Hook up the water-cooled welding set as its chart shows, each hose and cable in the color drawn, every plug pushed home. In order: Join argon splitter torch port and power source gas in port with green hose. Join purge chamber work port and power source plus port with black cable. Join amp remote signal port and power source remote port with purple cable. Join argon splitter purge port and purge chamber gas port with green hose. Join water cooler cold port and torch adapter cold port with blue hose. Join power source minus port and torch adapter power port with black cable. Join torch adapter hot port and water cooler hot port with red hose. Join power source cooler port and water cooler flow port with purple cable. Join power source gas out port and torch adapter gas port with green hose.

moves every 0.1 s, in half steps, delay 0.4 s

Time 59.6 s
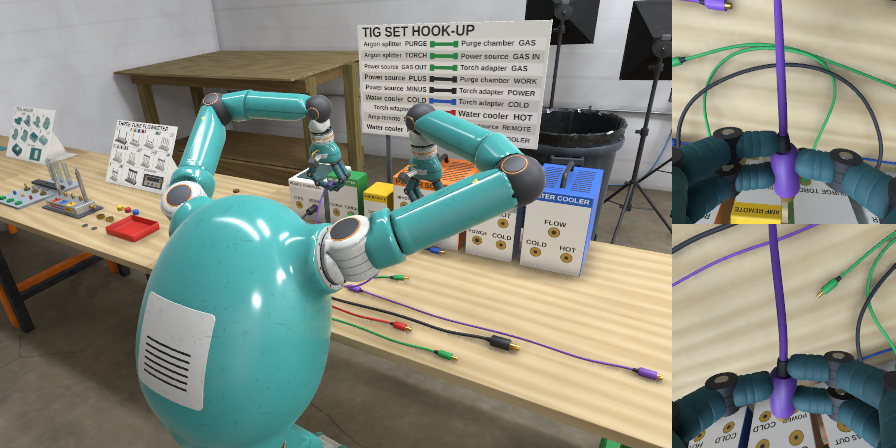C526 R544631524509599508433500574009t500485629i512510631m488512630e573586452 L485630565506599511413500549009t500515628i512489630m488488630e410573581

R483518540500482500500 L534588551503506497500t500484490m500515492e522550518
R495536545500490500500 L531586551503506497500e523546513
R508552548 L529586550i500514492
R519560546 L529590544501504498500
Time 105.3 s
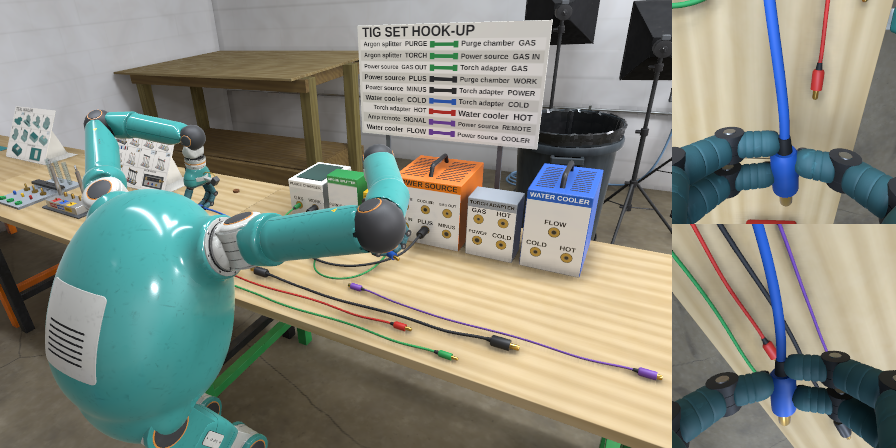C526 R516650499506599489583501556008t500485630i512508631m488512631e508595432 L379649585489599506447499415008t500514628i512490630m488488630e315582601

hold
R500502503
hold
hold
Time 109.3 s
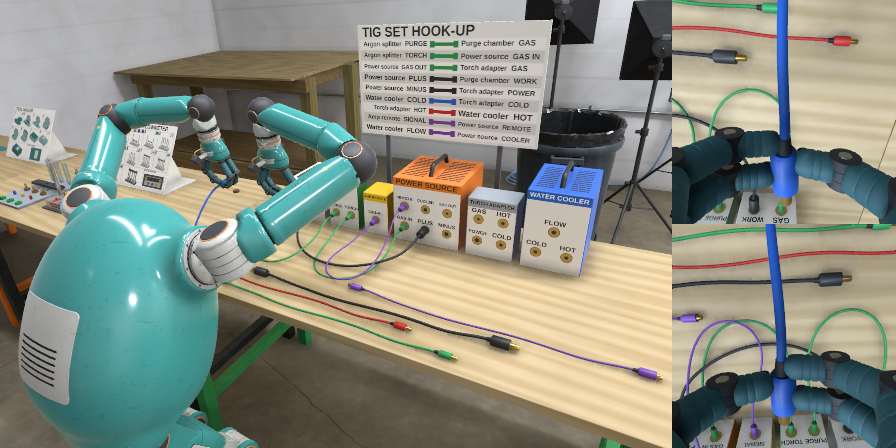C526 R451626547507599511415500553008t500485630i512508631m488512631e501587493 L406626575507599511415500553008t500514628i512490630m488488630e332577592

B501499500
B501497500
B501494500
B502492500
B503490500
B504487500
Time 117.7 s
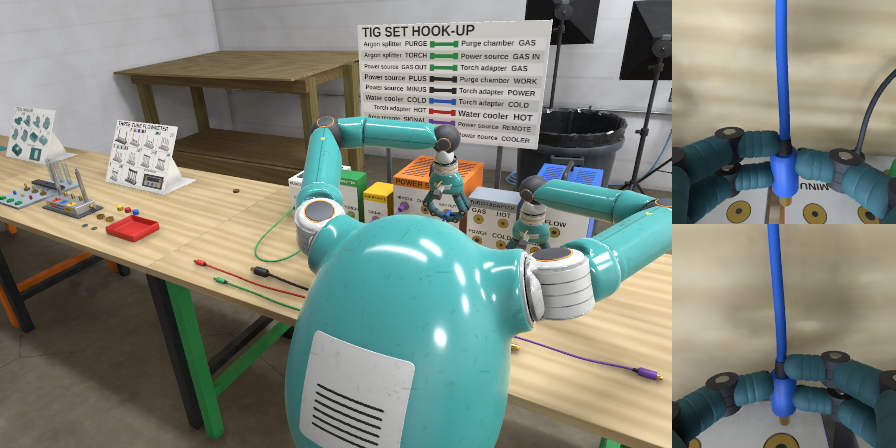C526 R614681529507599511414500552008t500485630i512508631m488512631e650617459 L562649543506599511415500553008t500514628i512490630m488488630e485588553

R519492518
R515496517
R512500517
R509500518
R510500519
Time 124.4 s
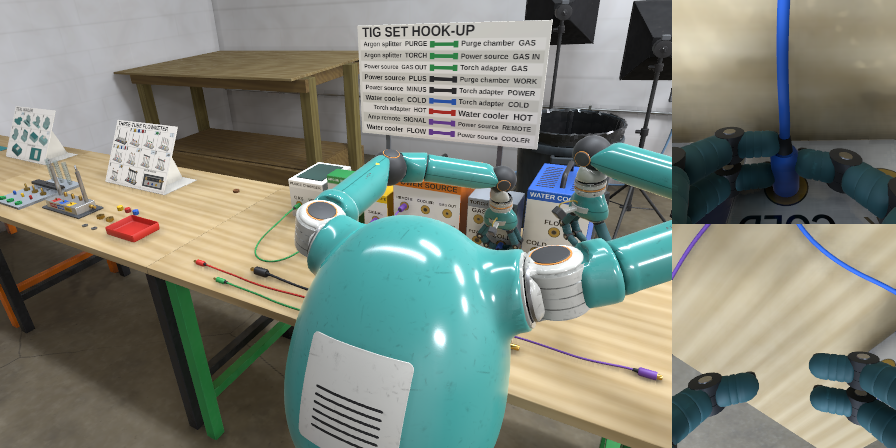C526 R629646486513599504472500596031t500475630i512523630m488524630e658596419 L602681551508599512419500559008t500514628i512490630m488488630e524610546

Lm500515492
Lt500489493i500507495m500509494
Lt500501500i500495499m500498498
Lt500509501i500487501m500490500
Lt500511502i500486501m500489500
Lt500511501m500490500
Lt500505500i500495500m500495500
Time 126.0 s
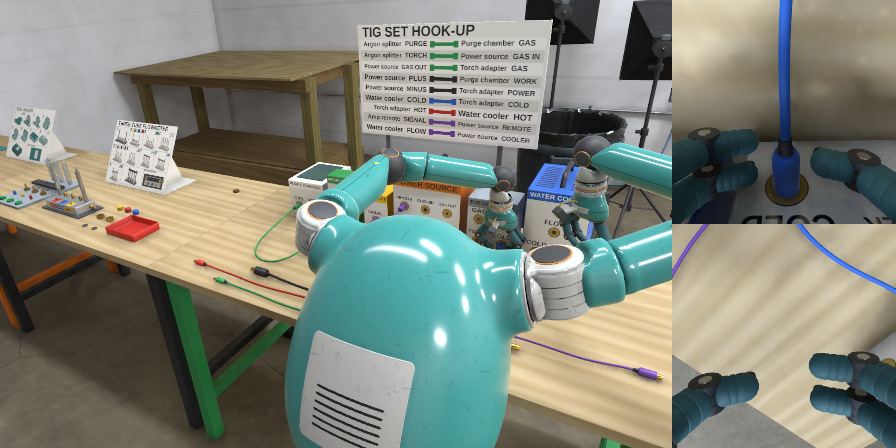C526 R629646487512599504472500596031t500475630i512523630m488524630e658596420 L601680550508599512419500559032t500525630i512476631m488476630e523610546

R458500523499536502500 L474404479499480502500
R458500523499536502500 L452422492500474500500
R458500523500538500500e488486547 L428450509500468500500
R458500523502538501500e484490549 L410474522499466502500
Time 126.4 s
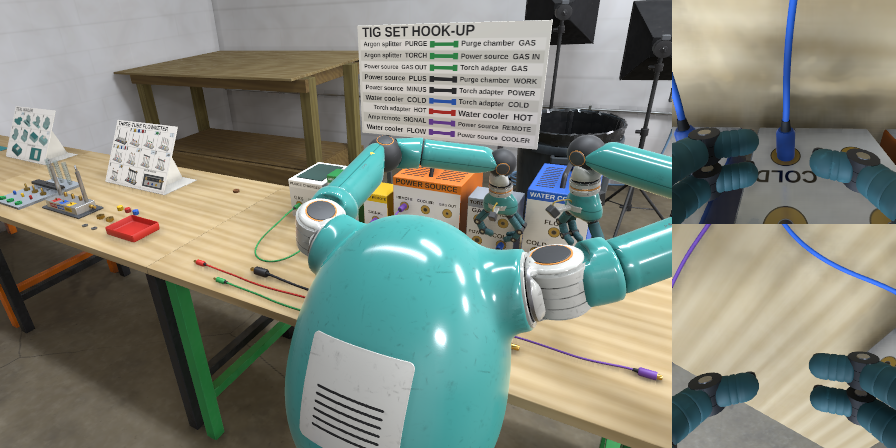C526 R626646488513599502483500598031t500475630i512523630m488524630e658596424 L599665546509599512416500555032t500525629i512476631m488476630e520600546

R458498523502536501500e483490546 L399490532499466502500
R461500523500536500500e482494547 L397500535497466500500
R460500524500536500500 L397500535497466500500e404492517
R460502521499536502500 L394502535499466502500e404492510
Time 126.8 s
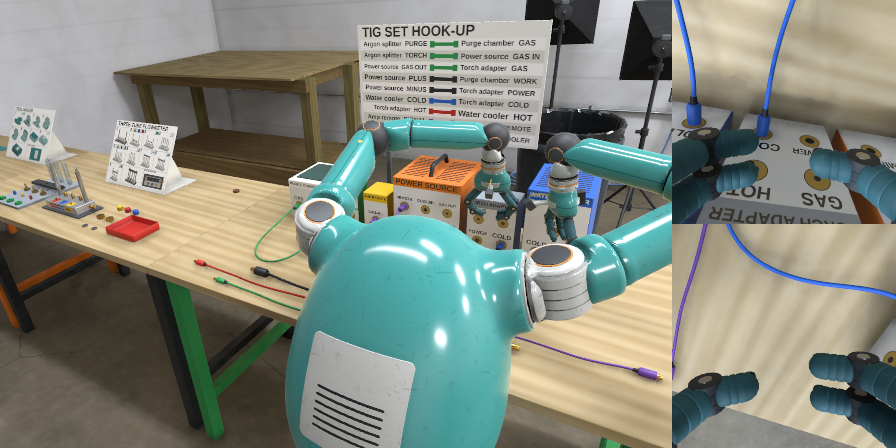C526 R617646493513599498510500599031t500475630i512523630m488524630e656595435 L589648544506599514407500538031t500525629i512476631m488476630e512590547

R464498519502532501500 L397498535499464502500e405492503
R478500511500520500500 L397500535499464502500
L397498535500466500500
L397498535500466500500
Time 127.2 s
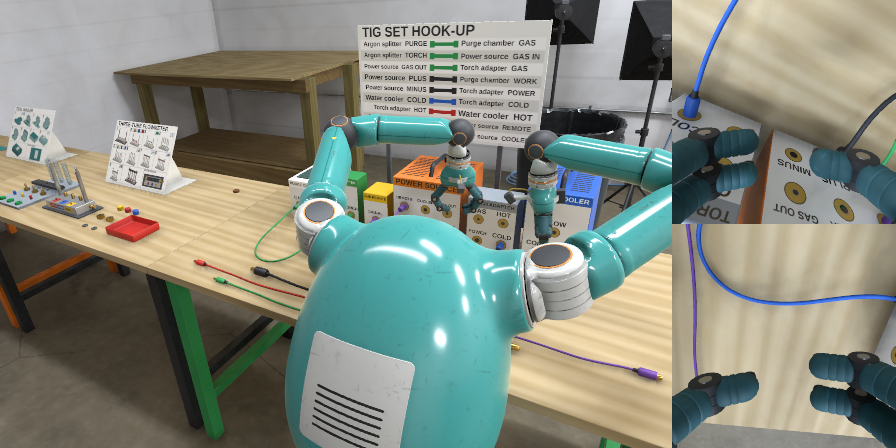C526 R608646498512599495537500593031t500475630i512523630m488524630e652593446 L567647551503599513401501513031t500525629i512476631m488476630e491588552

R500500500 L397500535499466502500
L397500535499466502500e414504476
L397498535499466502500
L397498535499466502500
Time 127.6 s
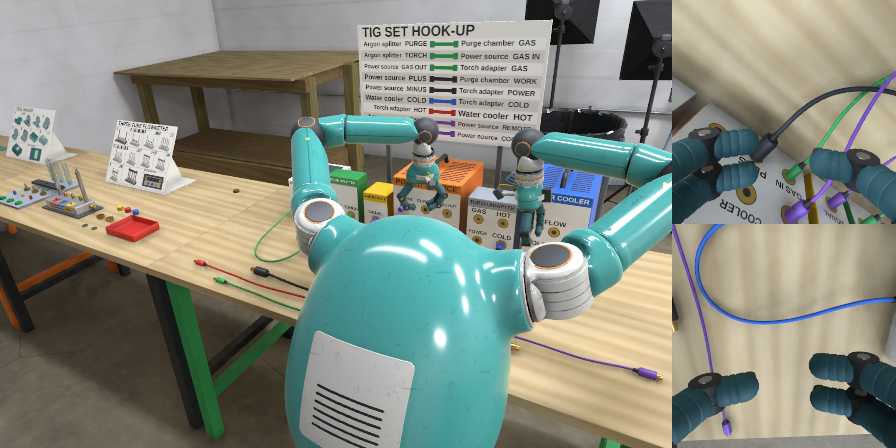C526 R603646501511599493551500586031t500475630i512523630m488524630e649592451 L544647559499599513401501487031t500525629i512476631m488476630e470587552

L397500535499466502500
L397498535502466501500
L399498536502466501500
L397498535499466502500
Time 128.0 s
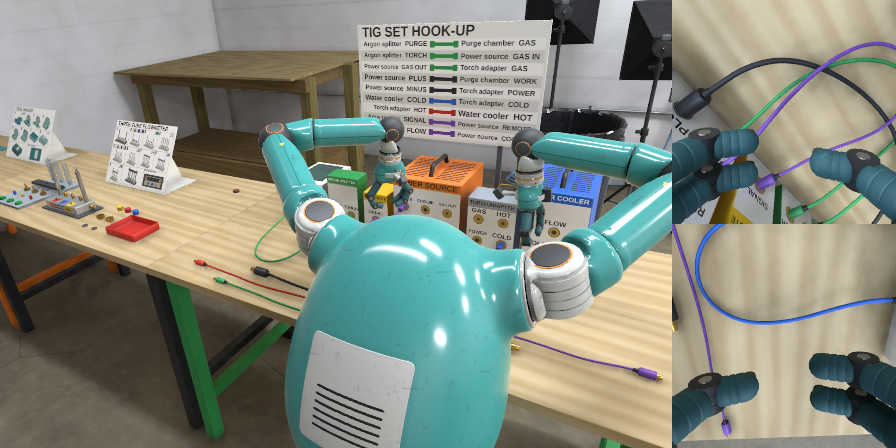C526 R603646501511599494551500586031t500475630i512523630m488524630e649592451 L521647566496599512408501462031t500525629i512476631m488476630e450589547

L396500536499466502500
L397500535500466500500
L400500535500466500500
L414498530500470500500
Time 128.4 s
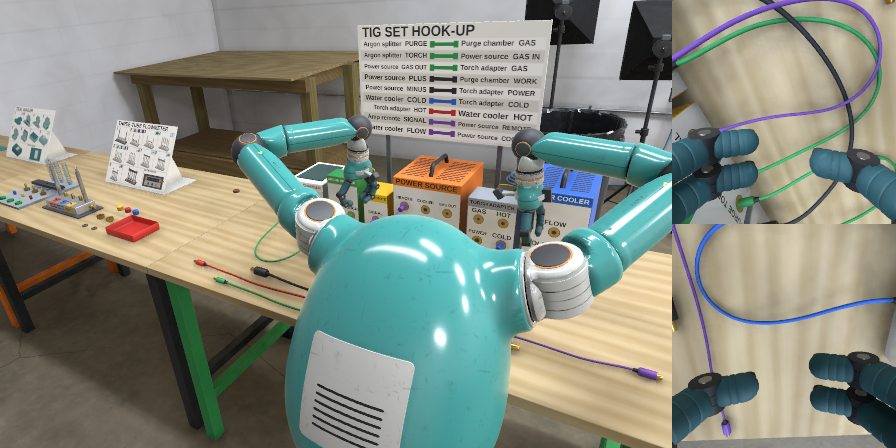C526 R603646501511599493551500586031t500475630i512523630m488524630e649592451 L499647574493599511420501440031t500525629i512476631m488476630e434592539

L433498523500478500500
L464498512502488501500
L489500504
hold
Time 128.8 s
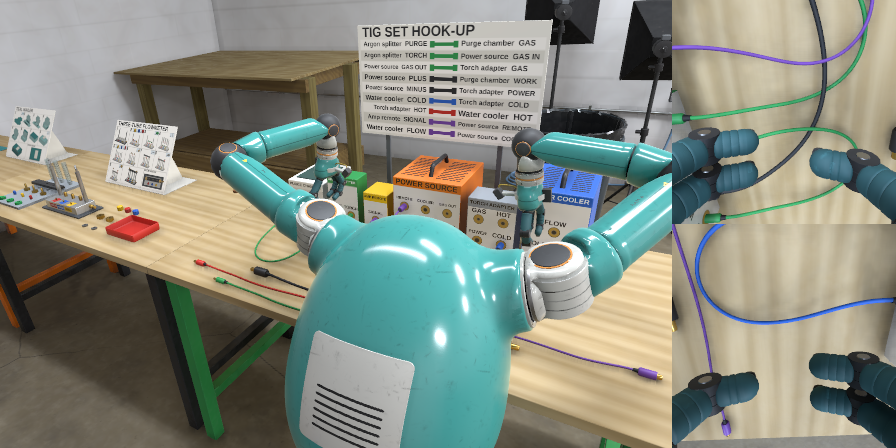C526 R603646501511599493551500586031t500475630i512523630m488524630e649592451 L476647581491599507438500421031t500525629i512476631m488476630e424595531

L500500500
B499500500
B492502500
B480506499
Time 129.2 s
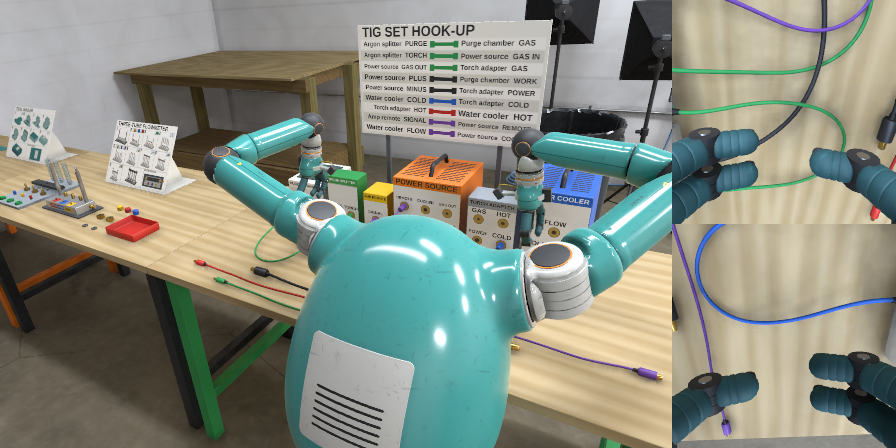C526 R603646501511599493551500586031t500475630i512523630m488524630e649592451 L467646584490599507447500415031t500525629i512476631m488476630e421596528

L495498496500500500500 B466509498
L492498494 B454512498
L497498495 B446514498
B443515497
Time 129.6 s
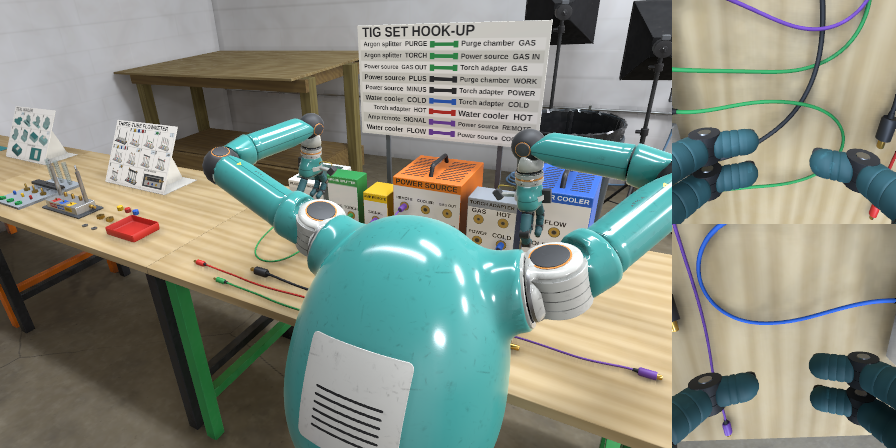C526 R602647500511599493551501586031t500475630i512523630m488524630e648592450 L466647583489599507447500415031t500525629i512476631m488476630e420596527

B443515497
B448514498
B457512498
B469508499
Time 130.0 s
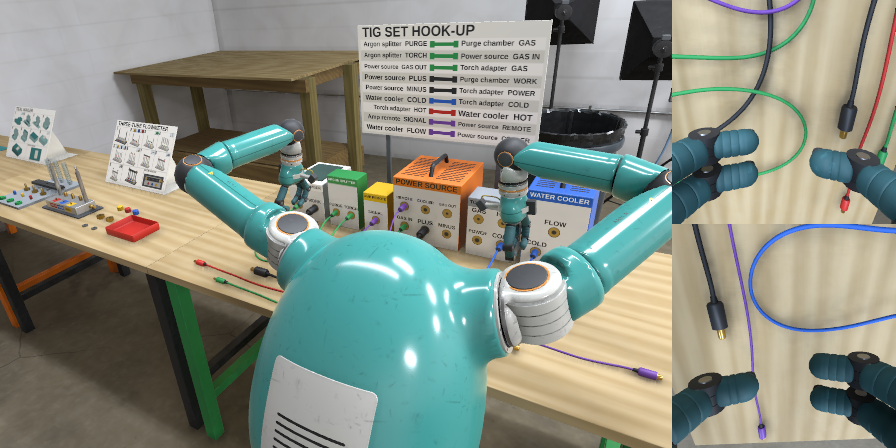C526 R587646484511599493551500586031t500475630i512523630m488524630e635592436 L451646568489599507446500416031t500525629i512476631m488476630e407596515

B482504499
hold
hold
hold
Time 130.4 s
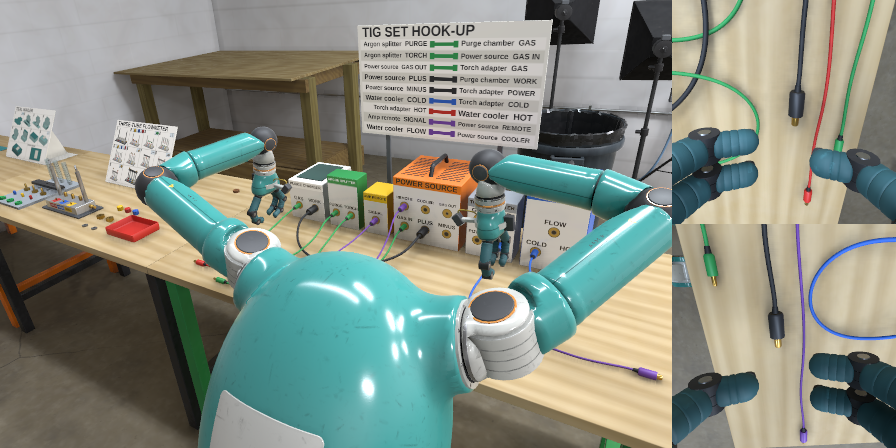C526 R571646468511599494552500586031t500475630i512523630m488524630e618592419 L436646553490599507446501416031t500525629i512476631m488476630e391596500

hold
hold
hold
hold
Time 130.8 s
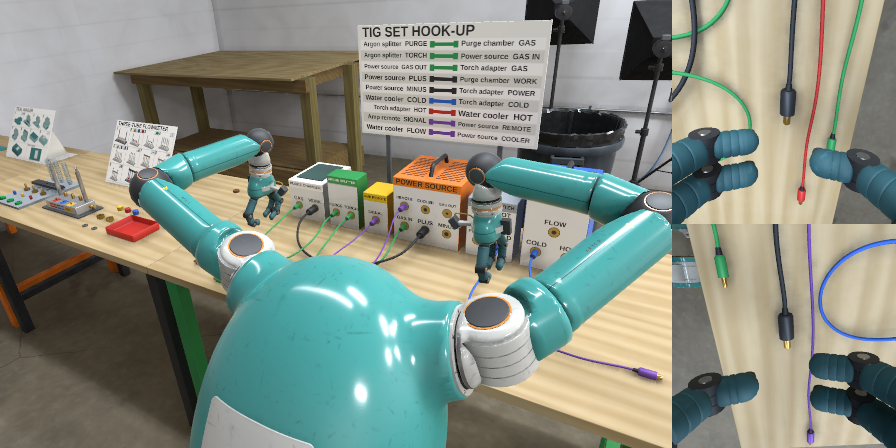C526 R570646466511599493552500586031t500475630i512523630m488524630e615592416 L435646552490599507446500416031t500525629i512476631m488476630e387596496

hold
R504528498t500495500i500505500m500504500 L494528501t500504500i500496500m500496500
R511558496 L489558504
R516584493t500496500i500504500 L484584507t500504500i500496500
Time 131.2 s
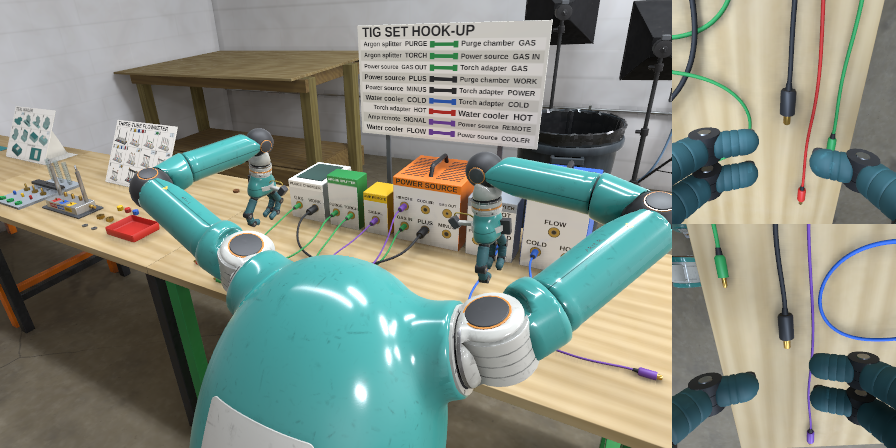C526 R570646466511599493552500585031t500475630i512523630m488524630e615592416 L435646552490599507446500416031t500525629i512476631m488476630e388596497

R519596492 L482598509
R520606491 L480604509
R519604492e512544492 L481604508500498500500
R515596494502498501500 L483598505
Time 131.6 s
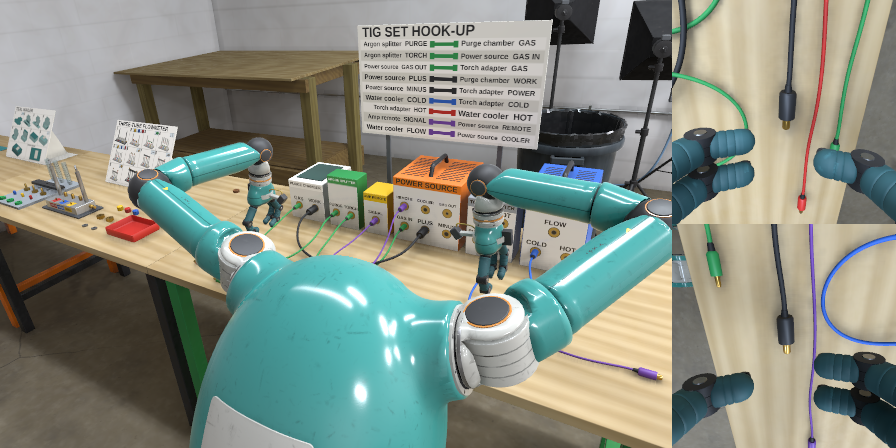C526 R571654466511599493552500586038t500472630i512527631m488527630e616595416 L433655552489599507446500416038t500528629i512473631m488473630e387596496

R511586496 L490586502
R505570497 L496568502
R503548500 L499546502
R500524500 L500524500
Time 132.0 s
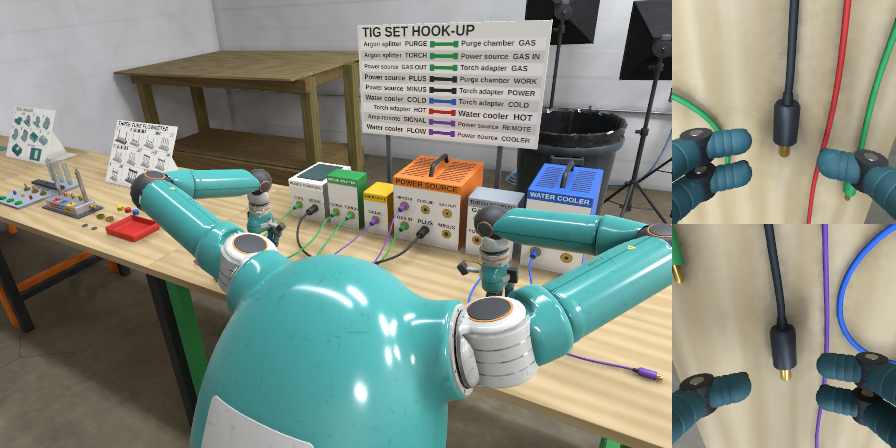C526 R575677464511599493552500586040t500471629i512528631m488528630e619606414 L429677554489599506446499416040t500529629i512472631m488472630e387598497

L498508499
hold
hold
R499504502t500506500i500496500m500496500 L502504501t500494500i500504500m500504500
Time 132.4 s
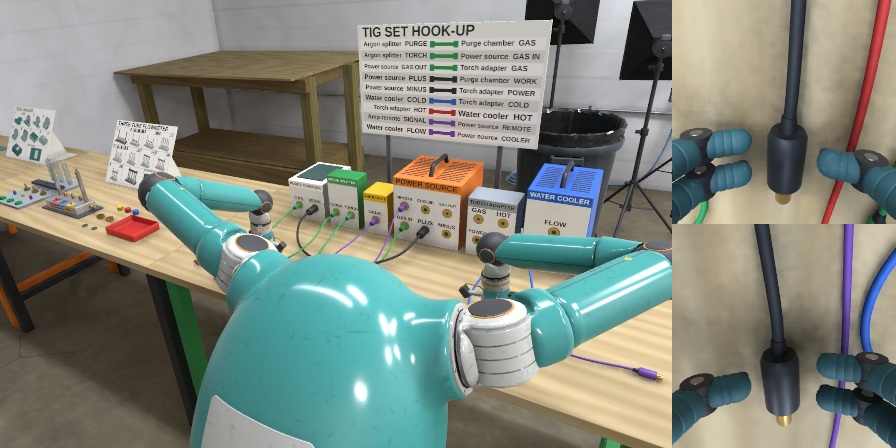C526 R576690463510599493551500586040t500471630i512528631m488528630e620614414 L428690555489599506447499415040t500529629i512472631m488472630e390600500

R499506502i500495500m500495500 L500508503i500505500m500505500
R499506502i500495500 Lt500494500i500505500
Rt500503500i500495500m500495500 Li500505500m500505500
Ri500495500m500495500 Li500505500m500505500
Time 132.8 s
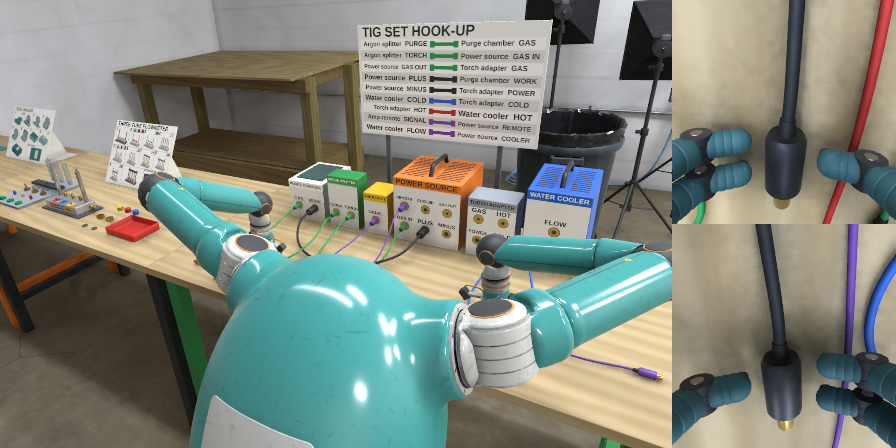C526 R576690463510599494551500586040t500471630i512528631m488528630e620614414 L428690554489599507447500415040t500529629i512472631m488472630e390600501

Rt500502500i500495500 Lt500499500i500505500m500505500
Rt500502500i500495500m500496500 L500500500t500498500i500505500m500505500
Rt500503500i500495500m500496500 Lt500497500i500505500m500505500
Rt500504500i500495500m500496501 Lt500496500i500505500m500505500
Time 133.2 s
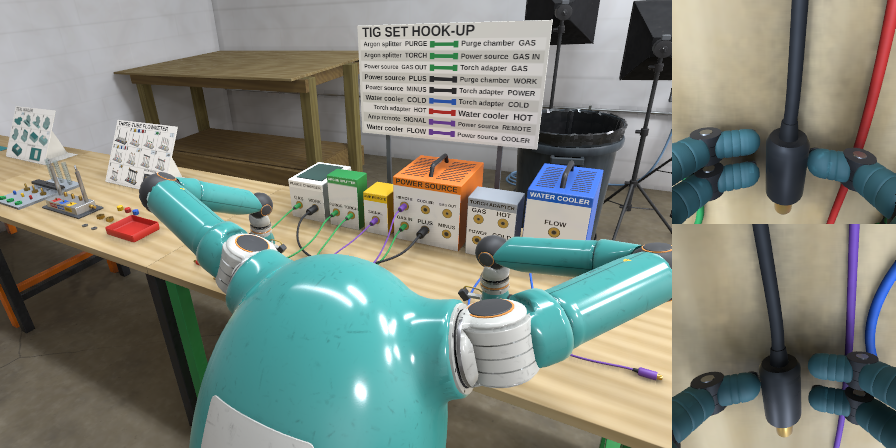C526 R576691464510599494551500586028t500477630i512522630m488522630e620615414 L428691555489599507447500415028t500523629i512478631m488478630e390600501

Rt500499500i500501500m500495501 Lt500498499i500502499m500502499
Rt500503498i500497499m500498499 Lt500492495i500507496m500506496
Rt500510494i500492496m500493496 Lt500485491i500512493m500511493
Rt500517490i500487493m500489493 Lt500484490i500513492m500513493
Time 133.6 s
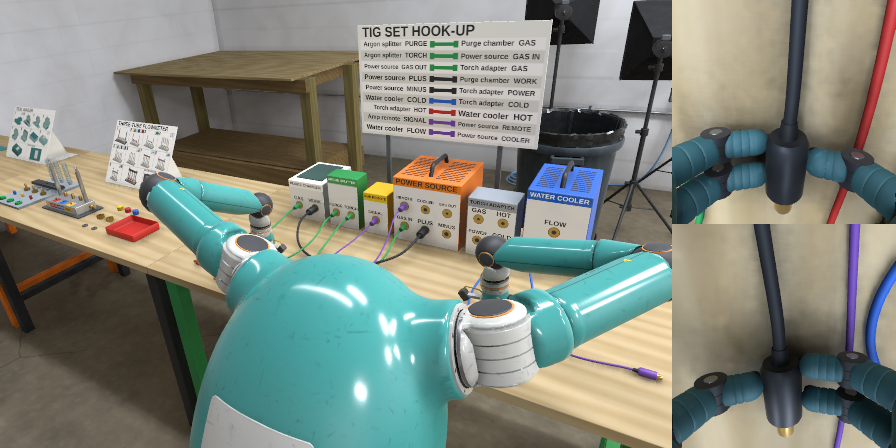C526 R576691463510599494551500586022t500479630i512517631m488518630e620615414 L428691555489599507447500415021t500521630i512483631m488483631e390600501

Rt500517490i500486492m500487492 Lt500483491i500514493m500514494
Rt500517490i500485492m500486492
Ri500485493m500486493 Lm500514493
R500494500 L500496500i500515493
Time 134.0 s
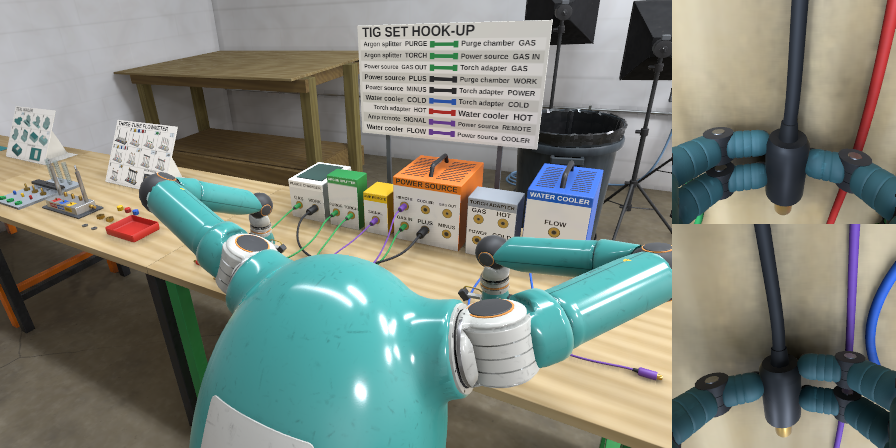C526 R576691463510599494551500586019t500480629i512516631m488516630e620615414 L428692555489599507447500415018t500519628i512484630m488484629e390600501

R496474499 L503472497
R493450499500498500500 L505446491500502500500
R490438500500490500500 L511422486500512500500
R492438501500482500500 L517408485500522500500
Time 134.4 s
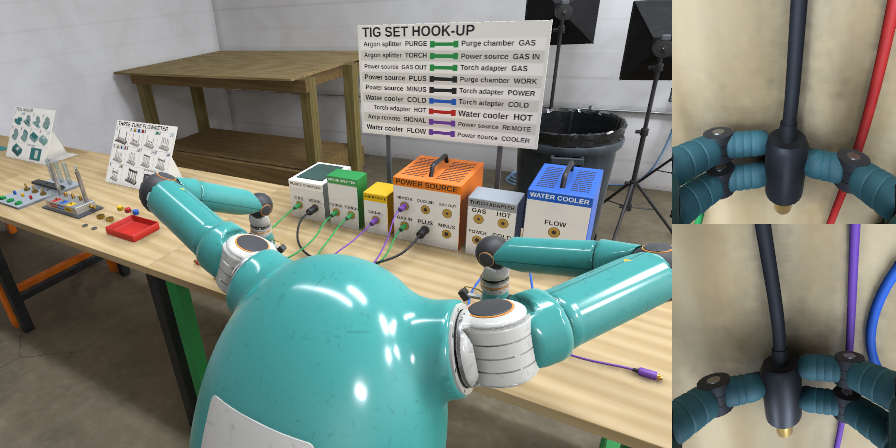C526 R576691463510599494551500586018t500480629i512516630m488516630e620615414 L428692555489599507447500415018t500519628i512484630m488484630e390600501

R493440502498472499500 L523404485498530499500
R496442502498466499500e498466496 L524406486498534499500
R496444502500466500500e498466493 L527408486500536500500
R497444500500466500500e498468493 L528412484499536502500
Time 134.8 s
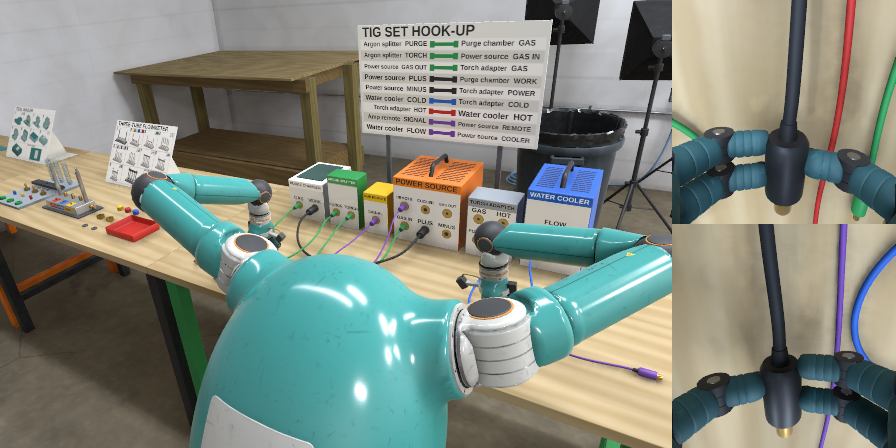C526 R574681463511599494547500588018t500480629i512516630m488516630e620611414 L430679553490599508442500419018t500519629i512484630m488484630e387598498

R496442502500464500500 L534418481499536502500
R496446502500464500500 L540428476499536502500
R495446503500464500500 L550438471500536500500
R493448505500464500500 L556448466500538500500
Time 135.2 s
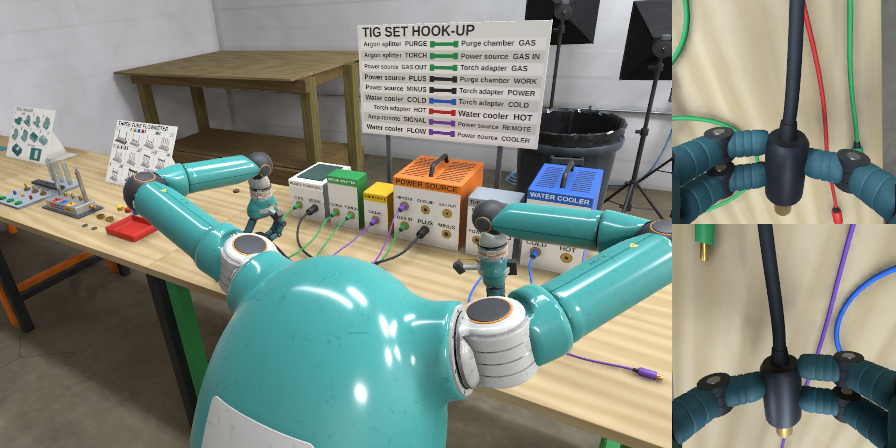C526 R573668464512599497524500597018t500480629i512516630m488516630e619604413 L435658550492599510423501436018t500519629i512484631m488484630e385597494

R491450505500466500500 L563458461500538500500
R487452507500466500500 L569466456498536499500e527486524
R484454507498464499500 L575474452497536500500e533484529
R482454509500464500500 L579480451499536502500e539480532
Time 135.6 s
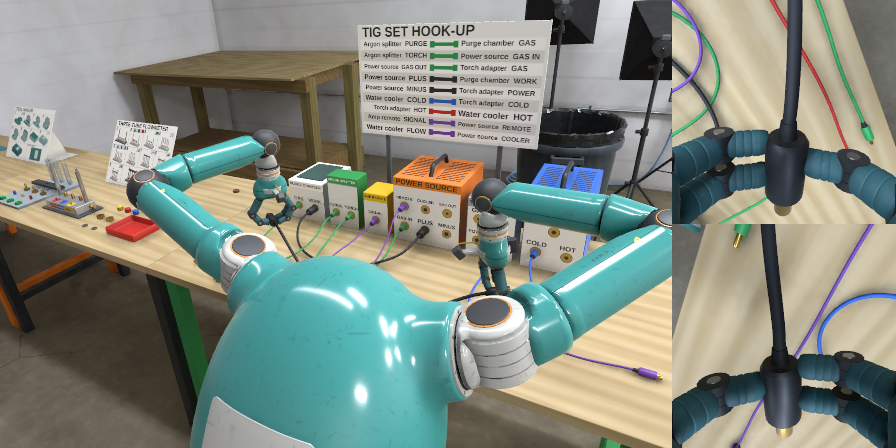C526 R572657465512599500497500600018t500480629i512516630m488516630e618598412 L445643544495599512408500460018t500519629i512484631m488484630e387596495

R478460511500466500500 L580484449500536500500
R474458513500466500500 L583480449498536499500
R470462512500464500500 L580482449498536499500
R469462513500464500500 L580482449498536499500
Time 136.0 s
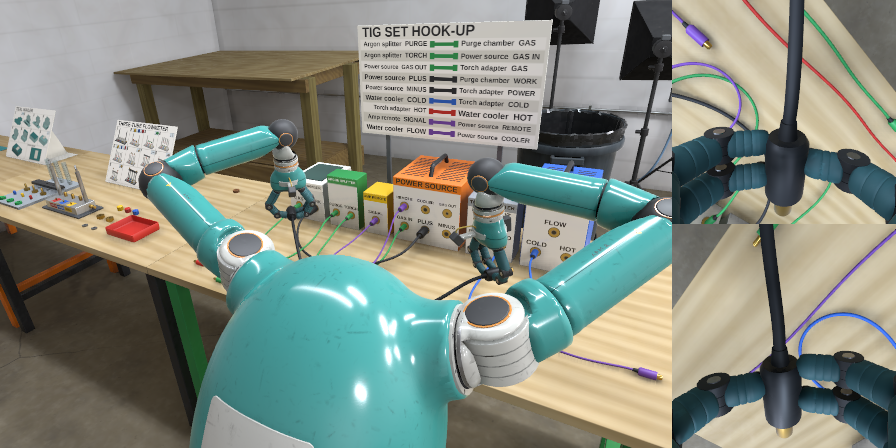C526 R569646466512599503471500596018t500480629i512516631m488516630e617594412 L460637534498599512401499487018t500519629i512484631m488484630e392593500

R467464515500466500500 L581480448498536499500e564476529
R463468517500466500500 L583480449500536500500e571472527
R462470518500464500500 L580480449500536500500e575472522
R459470518500464500500 L579482451498536499500
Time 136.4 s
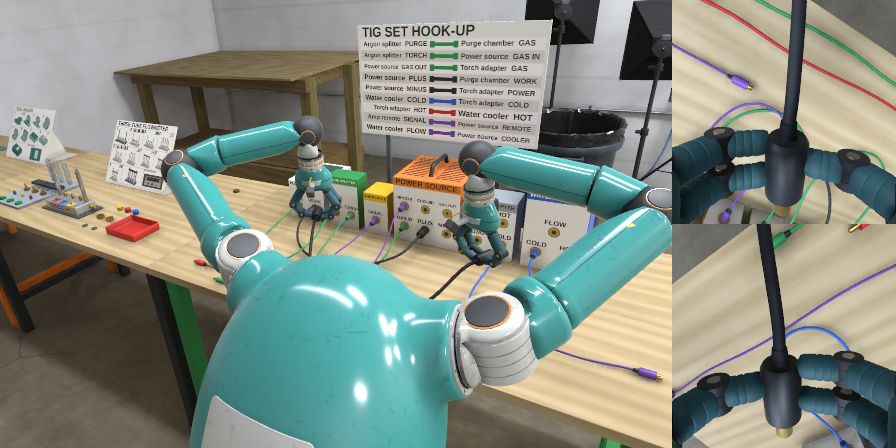C526 R564638469511599507446500584018t500480629i512516631m488516630e614590416 L478633523501599513401500514018t500519629i512484631m488484630e403590508

R459472518500466500500 L568486457498532499500
R463474517502470501500 L555488464500524500500
R477486510500482500500 L532492480500514500500
L511496493
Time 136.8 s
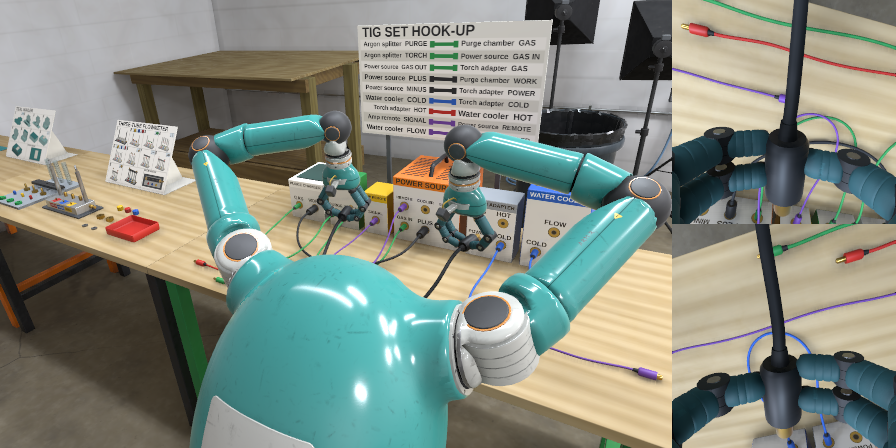C526 R556631473509599509426500567018t500480629i512516631m488516630e610588422 L495628512504599512408499540018t500519629i512484631m488484630e418584514

hold
L497500500498500499500
hold
L500500500t500485492i500515491m500515492
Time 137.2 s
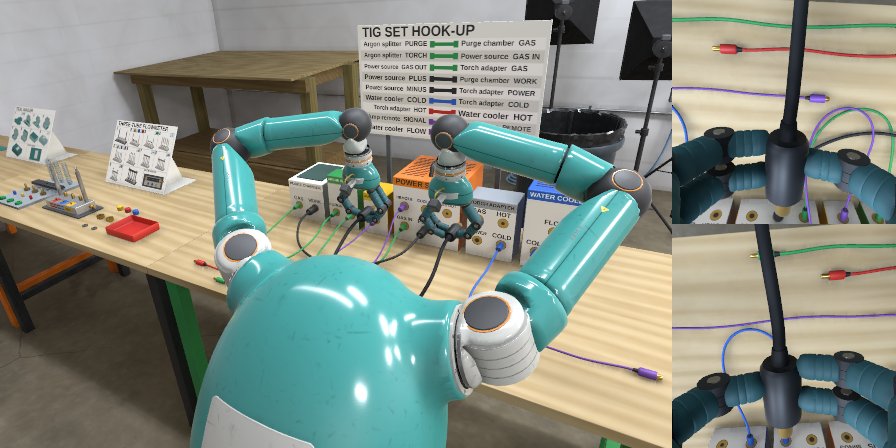C526 R549626476507599510415501553018t500480629i512516631m488516630e605586428 L505626506506599511416499554018t500519629i512484631m488484630e430581516

hold
R500498500
B501500500
B508502500
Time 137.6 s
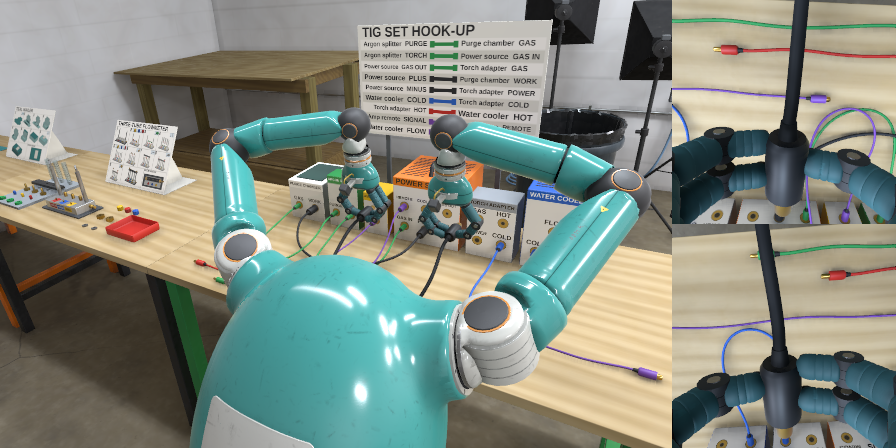C526 R549626476507599510416500553018t500480629i512516631m488516630e605586428 L505626506507599510416500554018t500519629i512484631m488484630e430582516

B521507501
B536512501
B547515501
B553517501
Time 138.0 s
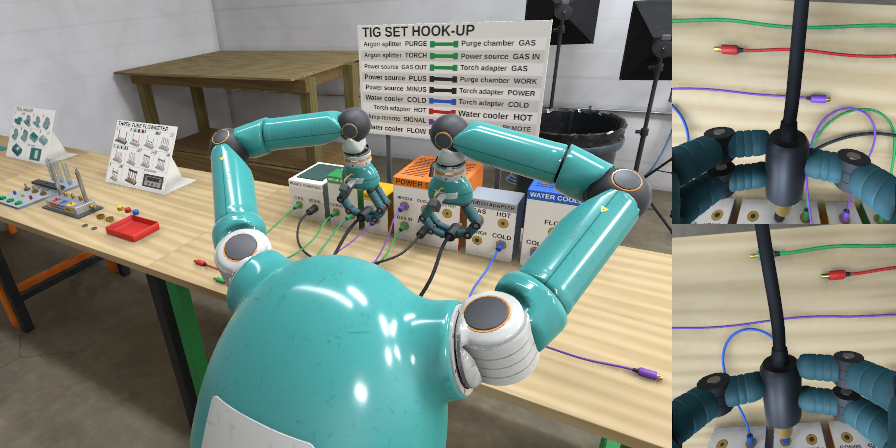C526 R550626476507599511416500554018t500480629i512516631m488516630e605586428 L505626506507599510416500554018t500519629i512484630m488484630e430582516

R502500501499500502500 B554517502
B551516502
B542513501
B530509501
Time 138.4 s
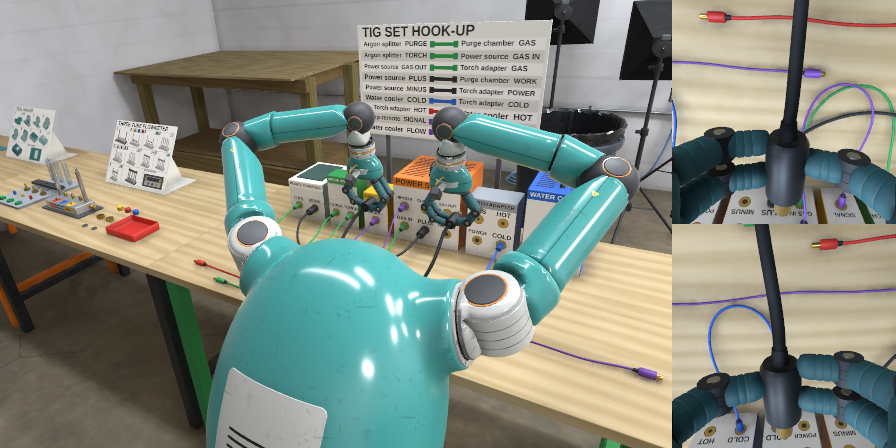C526 R554626493507599511415500553018t500480629i512516631m488516630e609586442 L509627523507599510415500553018t500519629i512484630m488484630e433582530

B516505501
hold
hold
hold
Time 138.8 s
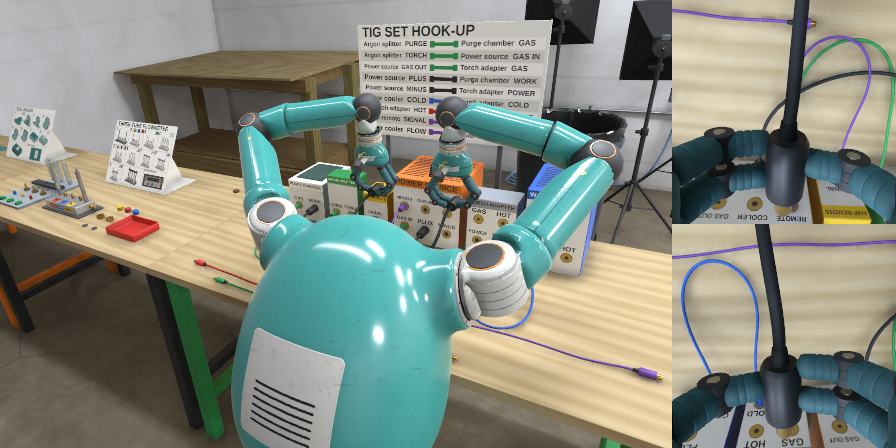C526 R559627515506599510415500553018t500480629i512516631m488516630e614586465 L514627545506599510415500553018t500519629i512484630m488484630e438582552

hold
hold
hold
hold
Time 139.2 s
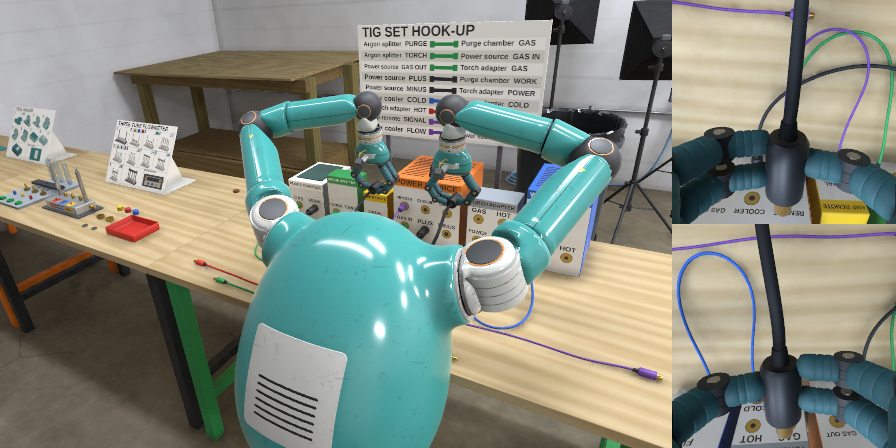C526 R559626516507599510415500553018t500480629i512516631m488516630e615586469 L514626546507599510415500553018t500519629i512484630m488484630e439582556

R500500500
hold
R500500500
R502508504 L502502501
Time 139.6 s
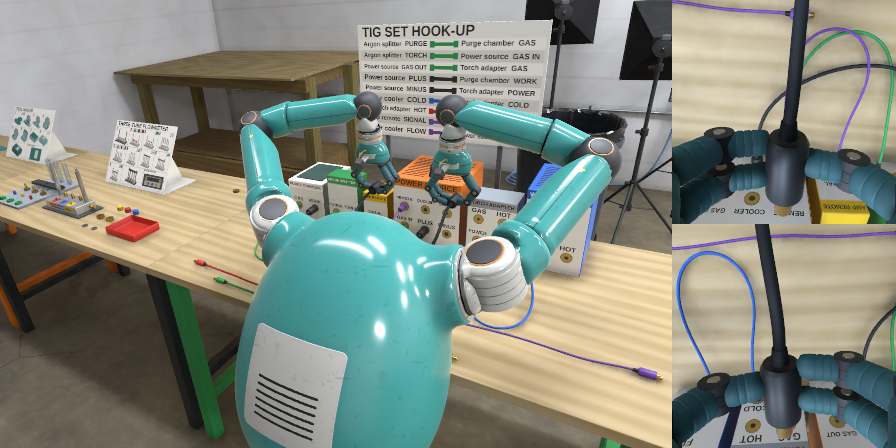C526 R559626516507599510415500553018t500480629i512516631m488516630e615586469 L515626546506599510415500553018t500519629i512484630m488484630e439582556

R509528515 L505508507
R519554528 L509516515
R524574540 L514524521
R527586545t500517491i500485492m500486492 L517530527
